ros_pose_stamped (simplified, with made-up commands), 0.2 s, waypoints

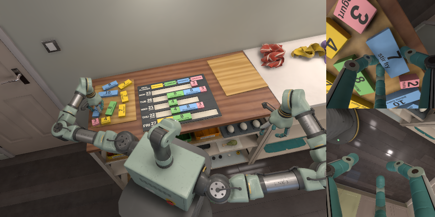R 428 -355 166, 0 0 -100, 56 -83 0, 48, tips 0 -54 147, 18 11 147, -19 10 147. L 232 634 29, 0 0 -100, -47 88 0, 32, tips 0 48 146, 9 -6 146, -10 -7 147. Base. Camera -220 -212 1041, 50 36 -79, 48 -87 -10
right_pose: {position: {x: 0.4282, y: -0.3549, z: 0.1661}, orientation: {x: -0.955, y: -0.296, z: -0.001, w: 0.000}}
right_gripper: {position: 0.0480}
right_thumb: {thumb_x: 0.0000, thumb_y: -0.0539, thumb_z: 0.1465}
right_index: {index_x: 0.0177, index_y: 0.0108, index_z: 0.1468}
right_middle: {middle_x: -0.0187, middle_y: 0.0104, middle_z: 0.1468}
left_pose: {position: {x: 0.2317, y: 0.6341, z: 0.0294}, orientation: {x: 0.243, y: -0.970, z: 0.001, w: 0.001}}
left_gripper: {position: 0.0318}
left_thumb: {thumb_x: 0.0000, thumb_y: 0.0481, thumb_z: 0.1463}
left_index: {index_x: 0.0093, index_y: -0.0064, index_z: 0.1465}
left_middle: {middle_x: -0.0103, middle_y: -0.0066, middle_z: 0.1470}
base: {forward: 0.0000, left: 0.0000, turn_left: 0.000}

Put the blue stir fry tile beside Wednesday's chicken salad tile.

right_pose: {position: {x: 0.4281, y: -0.3551, z: 0.1661}, orientation: {x: -0.955, y: -0.296, z: -0.001, w: 0.001}}
right_gripper: {position: 0.0483}
right_thumb: {thumb_x: 0.0000, thumb_y: -0.0540, thumb_z: 0.1457}
right_index: {index_x: 0.0177, index_y: 0.0111, index_z: 0.1475}
right_middle: {middle_x: -0.0183, middle_y: 0.0103, middle_z: 0.1467}
left_pose: {position: {x: 0.2325, y: 0.6325, z: 0.0463}, orientation: {x: 0.243, y: -0.970, z: 0.001, w: 0.001}}
left_gripper: {position: 0.0174}
left_thumb: {thumb_x: 0.0000, thumb_y: 0.0347, thumb_z: 0.1439}
left_index: {index_x: 0.0056, index_y: 0.0007, index_z: 0.1428}
left_middle: {middle_x: -0.0076, middle_y: 0.0005, middle_z: 0.1440}
base: {forward: 0.0001, left: 0.0003, turn_left: -0.001}
